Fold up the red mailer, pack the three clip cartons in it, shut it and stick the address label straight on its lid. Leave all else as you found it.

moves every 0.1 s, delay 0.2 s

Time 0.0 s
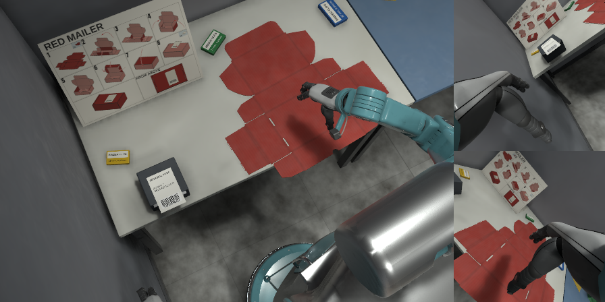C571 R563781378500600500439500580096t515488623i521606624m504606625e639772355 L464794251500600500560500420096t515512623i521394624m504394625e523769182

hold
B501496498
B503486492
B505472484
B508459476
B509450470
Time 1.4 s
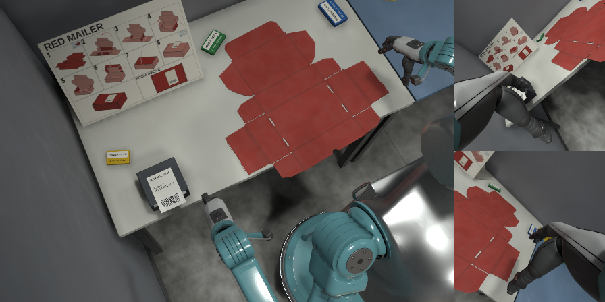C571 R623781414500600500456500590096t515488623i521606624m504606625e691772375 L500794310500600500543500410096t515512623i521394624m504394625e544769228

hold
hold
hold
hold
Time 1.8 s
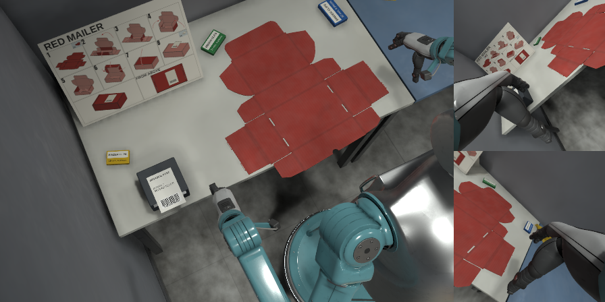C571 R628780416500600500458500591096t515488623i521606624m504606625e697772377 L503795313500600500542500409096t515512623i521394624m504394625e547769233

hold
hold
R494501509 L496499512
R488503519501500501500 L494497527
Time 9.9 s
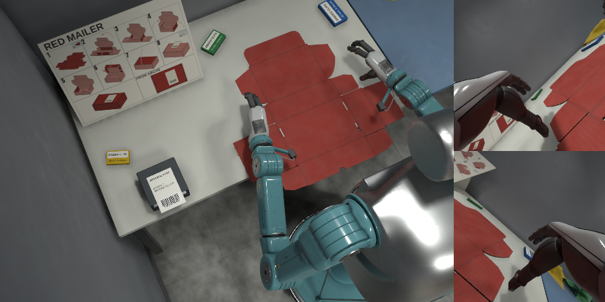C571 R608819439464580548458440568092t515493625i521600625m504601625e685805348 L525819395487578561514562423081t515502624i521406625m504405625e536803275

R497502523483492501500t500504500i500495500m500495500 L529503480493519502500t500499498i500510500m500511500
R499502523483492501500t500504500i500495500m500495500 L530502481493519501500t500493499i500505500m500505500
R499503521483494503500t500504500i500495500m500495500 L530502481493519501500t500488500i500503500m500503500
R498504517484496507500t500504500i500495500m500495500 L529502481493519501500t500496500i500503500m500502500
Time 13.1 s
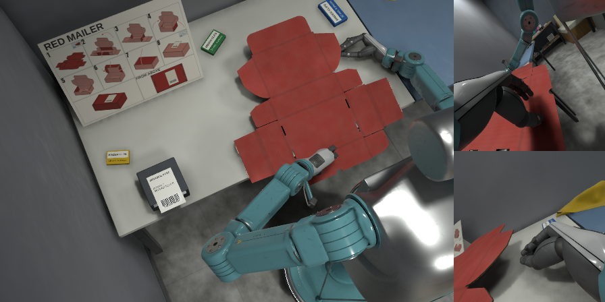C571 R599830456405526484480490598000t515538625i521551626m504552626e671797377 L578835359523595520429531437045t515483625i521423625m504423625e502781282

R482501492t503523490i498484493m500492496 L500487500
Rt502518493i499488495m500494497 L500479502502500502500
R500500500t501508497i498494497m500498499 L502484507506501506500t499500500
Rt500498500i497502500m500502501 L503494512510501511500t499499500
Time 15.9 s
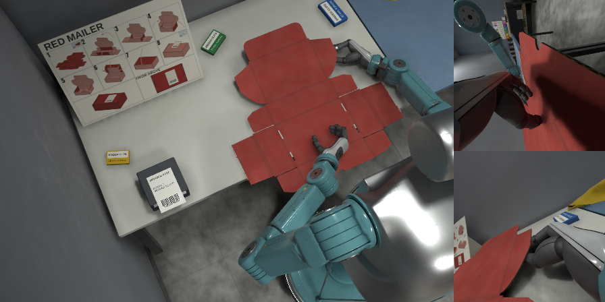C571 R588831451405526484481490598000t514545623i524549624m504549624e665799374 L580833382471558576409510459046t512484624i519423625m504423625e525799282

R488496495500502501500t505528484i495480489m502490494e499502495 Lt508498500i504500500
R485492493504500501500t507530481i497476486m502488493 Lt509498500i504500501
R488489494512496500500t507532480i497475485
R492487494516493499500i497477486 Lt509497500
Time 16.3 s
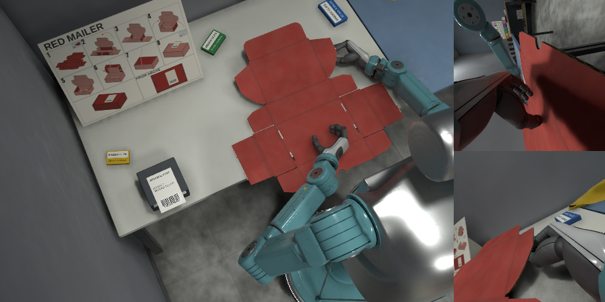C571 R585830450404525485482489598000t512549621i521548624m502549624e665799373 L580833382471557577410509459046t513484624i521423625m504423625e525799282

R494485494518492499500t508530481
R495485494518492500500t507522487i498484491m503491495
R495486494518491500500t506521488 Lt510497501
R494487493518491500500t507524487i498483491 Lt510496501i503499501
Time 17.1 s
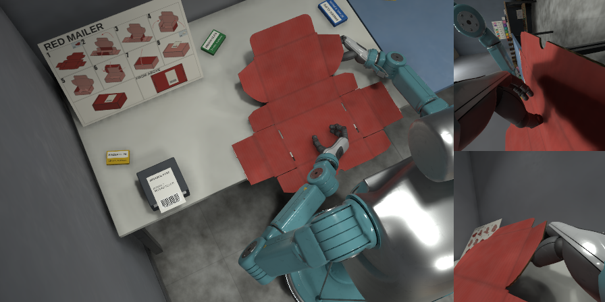C571 R581820444408534480463446576000t513549621i521546624m505550625e661797376 L580832382471557577409509459045t514484625i521424626m504423625e525799282

R495489494518490500500t507528482 Lt511496499
R498488492517489500500
R501486491516488500500t507528483
R503484489515487499500i497480488 Li503499500
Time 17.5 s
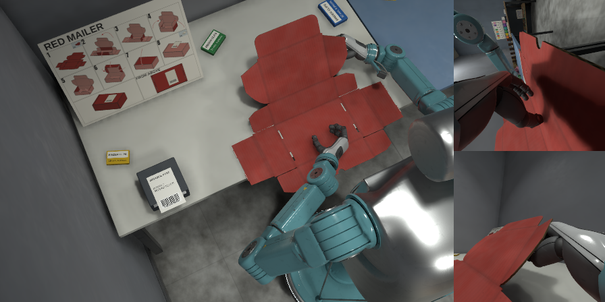C571 R580815442411539476454429554000t513550621i521545623m504550625e659794380 L580832382471557577410509458045t514483625i521423626m504423625e525799282

R505483487514486498500
R506483485514485498500t507527484i497481489
R507484484513485499500 Lt511496500i502499500
R507485484512485500500
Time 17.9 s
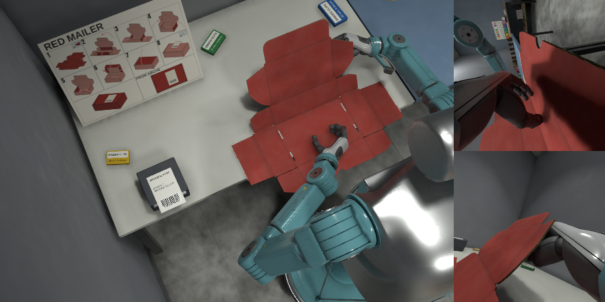C571 R581809436417546469445421528000t513550621i521545623m504550625e660791385 L580832382471557577409509459045t515484624i522423625m504423625e525799282

R507487483512485500500t507526484i497481489
R507489483512485500500t505520488i498485492m501491495
R508491482512484500500t503514492i499490495m500494497
R509493480512484500500t502508495i500494497m500496498
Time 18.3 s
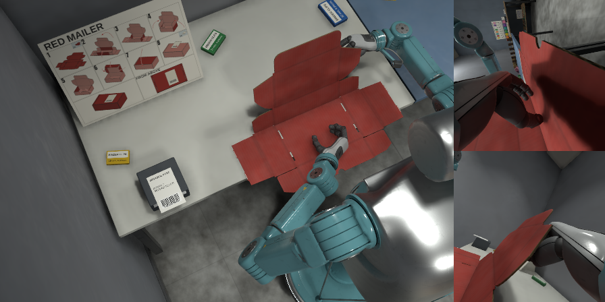C571 R585803429425553461442419500000t513550621i521546624m504550625e662789388 L580832382471557577410509458045t515483624i522423625m504423625e525799282

R510496476511484499500t502502498i503498500m500498500e509499503 Lt512496499
R510503470510487495500t502495501i505504502m500500501
R510510464510491490500t500494501m500501501
R507520465510494488500 Lt512496500i501500500
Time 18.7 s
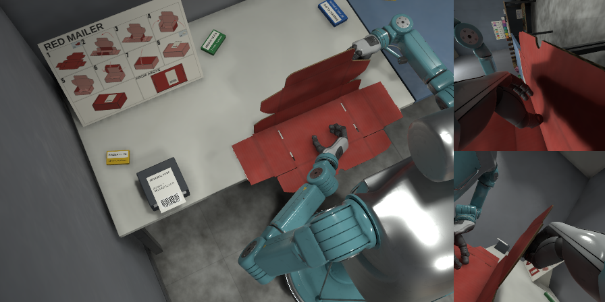C571 R589801419435562455444422473000t513548621i523546624m503550625e664787390 L580832382471557577410509458045t515483624i522423625m504423625e525799282

R503530472509496489500i501504501
R500535483507497491500
R499534491506499492500t499496500i502504501
R498529497506501492500
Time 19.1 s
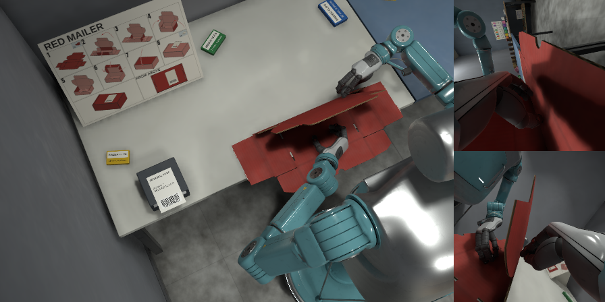C571 R592811406450577460435436459000t512546621i523546624m503550626e672792384 L580833382471557577409509459045t514483624i521423625m504423625e525799282

R498524500505502494500i502505502
R498514507501501499500 Lt513496500i501501501
R497504515495499506500
R497500522491499511500i500501500
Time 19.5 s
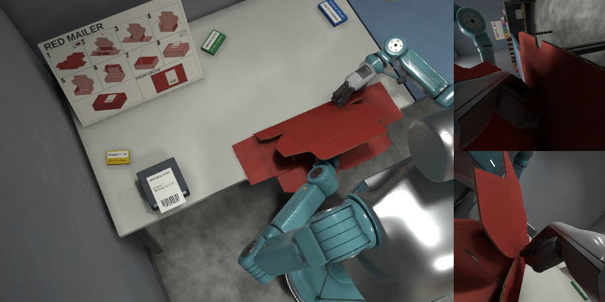C571 R591822405457584466429446455000t511543620i524548625m503551626e672794382 L580833382470557577409509459045t515483624i521423625m504423625e525799282

R496501526489502514500t500505499i498496499m500498499 Lt513495499
R499503523489508509500t500506499i498495498m500497499
R502504518490513501500t500507498i499496498
R504505516491516495500t500498501i500501500m500499500
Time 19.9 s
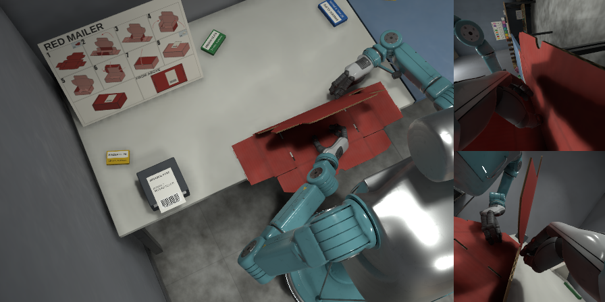C571 R590822414444571456438430464000t512544620i523548625m503551626e664790387 L580832382471557577409509459045t514484624i521423626m504423625e525799282

R505506515491517493500 Lt514495499i502500499
R509507515492516492500i499501501
R515508517493514490500
R520510519495512489500t501507498i498495498m501497498
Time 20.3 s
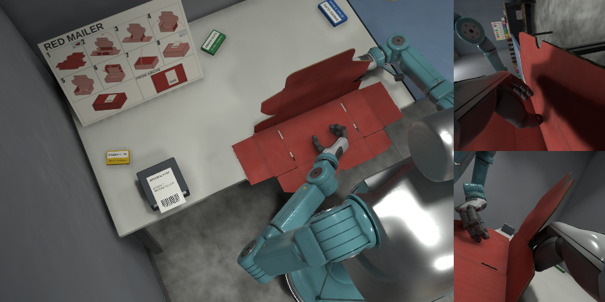C571 R591824420439569460429431489000t512543621i523549625m502551626e666791386 L580832382471557577409509459045t515483624i521423625m504423625e525799282

R523511519496510488500t502514496i498490496m501494497 Li501501500
R522511516497508489500t503514495i498490495m501494496 Lt514495500
R519509514498506491500t504514495i498490495 Li501502501
R513506509498504494500t504514495m502493496
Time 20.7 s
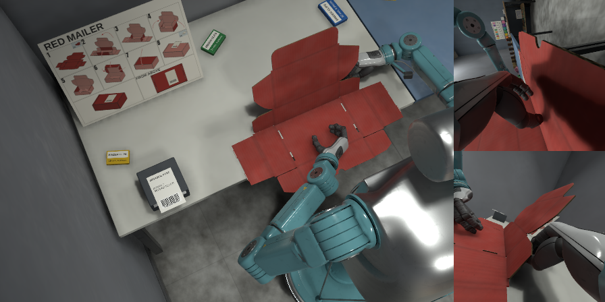C571 R600829428445575464418443506000t512546621i522547625m502551626e673792384 L580832382470557577409508458045t515483624i521422625m504423625e525799282

R505503505499502497500t504514494i498492496
Rt505514494i498492496m502492496
Rt505515493i497491496m502491495 Li501501500
R500500500t504515493i496493496
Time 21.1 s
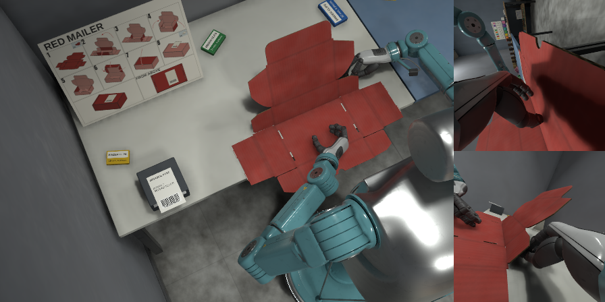C571 R605831431449579465414450512000t512548621i523544623m503551626e677791385 L580832382471557577409509459045t515483625i521423626m504423625e525799282

Rt503515493
Rt502507497i497497499m501494497
Rt501499500i499500501m501496498 Lt514495499
Rt500493502i501503502m501498499
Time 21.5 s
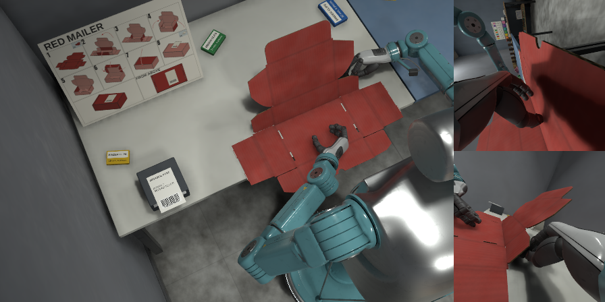C571 R605831431449579465414450512000t513551620i522544623m503551626e677791385 L580832382471557577409509459045t515483625i521423626m504423625e525799282

R501499498i501503501
R506495491500501500500t500495501e517504491
R509491483501502500500t499495501i501503501
R510489476504499501500i501503501m500499500 Li501501499
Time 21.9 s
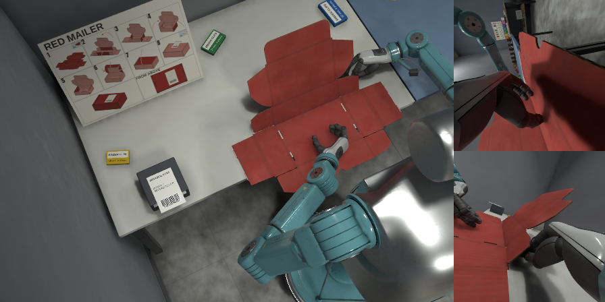C571 R605830430449579466414450512000t513549621i523546624m504551626e677791385 L580832382471557577409509459045t515483624i521423626m504423625e525799282

R508488473507496502500t499495501
R503489473511493501500t498495501i502504502 Lt514494499
R497491473513490499500t498494501
R490493473513489498500i502505502
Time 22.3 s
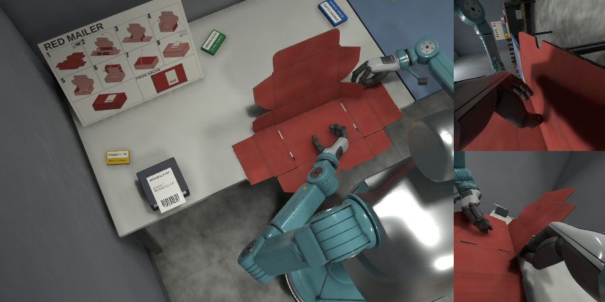C571 R609826420449581471415448506000t513548620i523546624m503551626e688794377 L580832382470557577409508459045t515483624i521423625m504423625e525799282

R484495475512489497500t498495501
R479497479511489497500t497495501i503505502 Lt513495499
R474499484509489497500
R471502489506492497500t497496500 Li500502500
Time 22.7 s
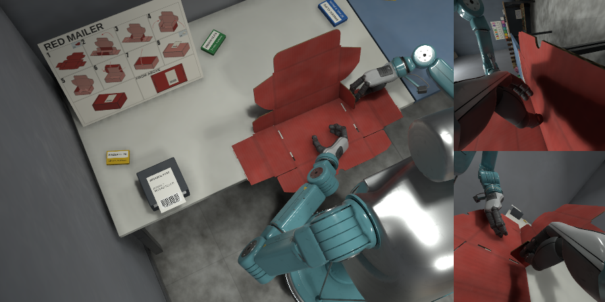C571 R604823409456587480414453483000t513547620i524547625m503550626e692795373 L580833382470557576409508459045t515483624i521423625m504423625e525799282

R470504494503496497500 Li500502501
R472508499t497497500
R475510503i499501500 Li501502501
R480510506i498500500
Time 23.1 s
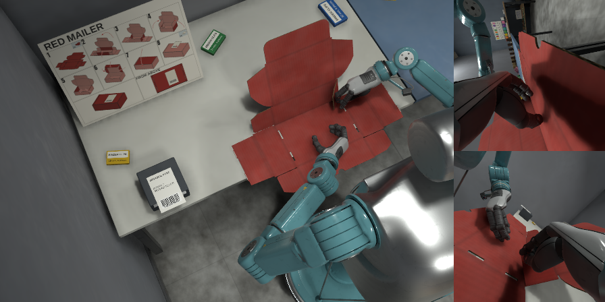C571 R592824405462591482414458471000t513544620i526550626m504549625e684796376 L580833382470557577409508459045t514483624i521423625m504423625e525799282

R487506506i498500500
R502499500 Lt513494500
R516493495
R527490495
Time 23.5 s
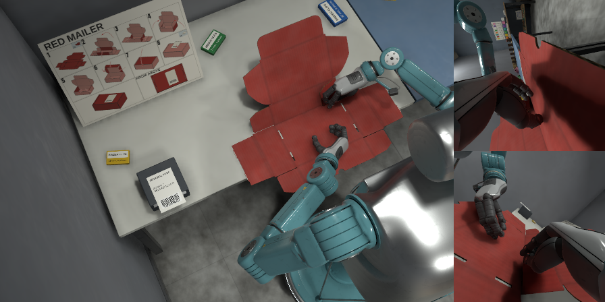C571 R585827407462591482414458471000t512543620i523549625m504550625e675796378 L580833382471557577409509459045t515483624i521423626m504423625e525799282

R531491499499501501500i499499500
R532494506497503503500
R528497509495504503500
R516499507497503502500 Li502502499
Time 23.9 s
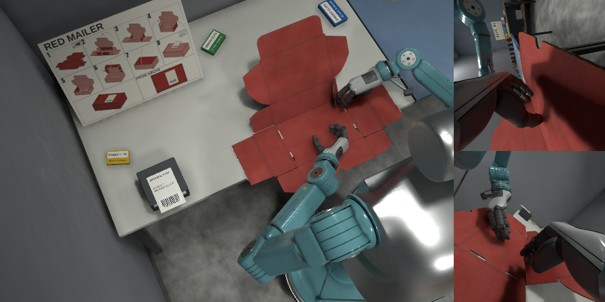C571 R596823405460590482414457472000t512543620i523549625m503550626e685795376 L580832382470557577409508459045t515483625i521423626m504423625e525799282

R505501503i500499500
Li502501499
Ri499499500 Lt512494499
Rt498499501i499499500
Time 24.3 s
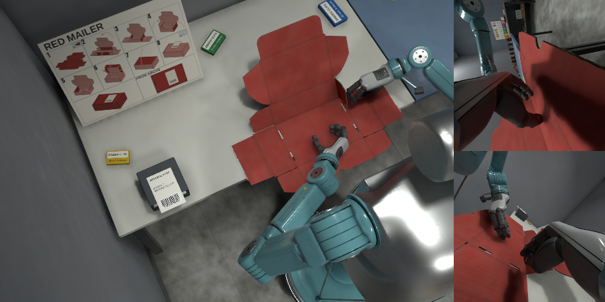C571 R602823408457588481414454477000t511543620i523549625m503550626e690795374 L580832382470557576409508459045t515483625i521423625m504423625e525799282

hold
Rt499500501 Lt512495499
R499501501m500499499
Rt499500500i500499500
Li501502501
hold
R500500500
R506500499497504502500
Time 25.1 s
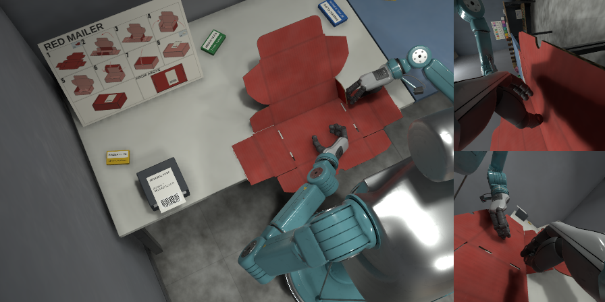C571 R602823408458588481414454477000t511543620i522548625m503551626e690795374 L580833382471557577409509459045t515483624i521424625m504423625e525799282

R515500496494508504500 Li501501500
R523500494491512506500
R525499493490513507500 Li501500500
R525500492488513507500 L499502500497499498500
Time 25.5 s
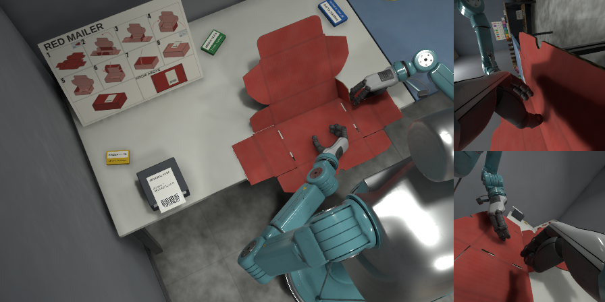C571 R606822406453586479415450486000t511543620i522548625m503551626e693796371 L580832382471557577409509459044t515483624i521424626m504423625e525799282

R523502492487511507500 L499492501495498497500t511495500
R519504491485509507500 L500489504491497495500
R515505489484507508500 L500492508487496492500i499500500
R514505489484506508500 L500496510485495491500t494503501
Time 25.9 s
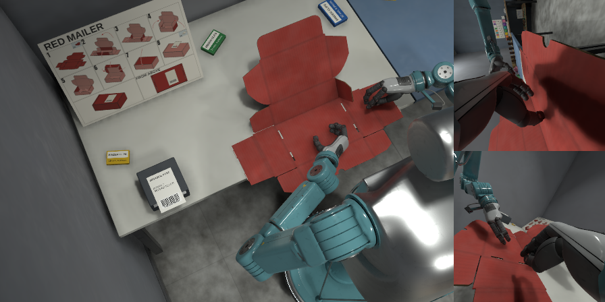C571 R616822403440576475420441511000t511543620i522548625m503551626e702797358 L580831382471561573410509457041t523480624i522424626m504423625e524799284

R513505489484505508500 L500497511484495490500t491504501
R513506488484505507500 L500498510484495490500t491504500
R513506488483505507500 L499498510484495491500e496493527
R514505488483506508500 L499498511484495491500
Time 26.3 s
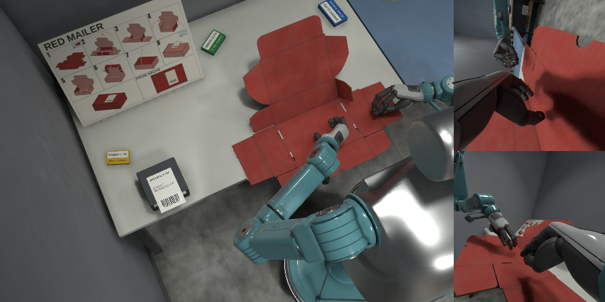C571 R622824397428559463431437535000t511543620i522548625m503551626e704798347 L580829386476581553415510448043t517482625i521424626m504423625e522797297

R514506488484506508500 L499498511484495491500
R513506488484505508500 L499499511484495491500
R513506488484505507500 L498499510485495491500
R513506488483505507500 L499499510486495491500
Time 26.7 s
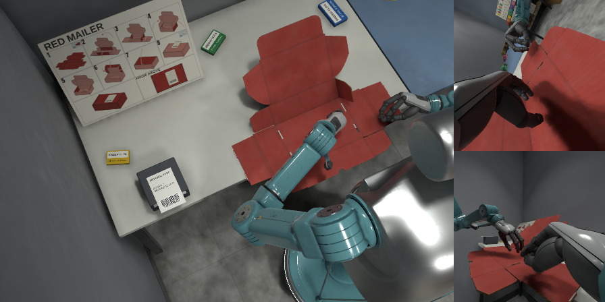C571 R627825392420543458440440553000t511543620i522548625m503551626e704799341 L580829389483593534420507441044t515483624i521424626m504423625e521795305

R513506487483505508500 L499499509487496492500
R513506487484506508500 L499499508489497493500
R513506487484506508500 L499500506490497495500
R513505487484505508500 L500506504494498497500
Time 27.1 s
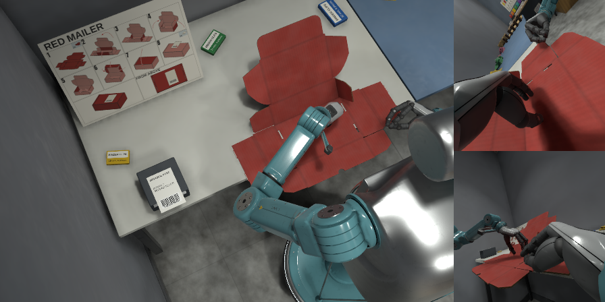C571 R632827387413522457452449571000t511543620i522548625m503551626e704799333 L580829393493599514425504434044t515483624i521424626m504423625e522793313

R513506487484505508500 L500515502
R513506487483505507500t499500500 L499517500
R512505486483505507500e501496484 L500514499500500500500
R512508486484506508500e500497485 L499515499
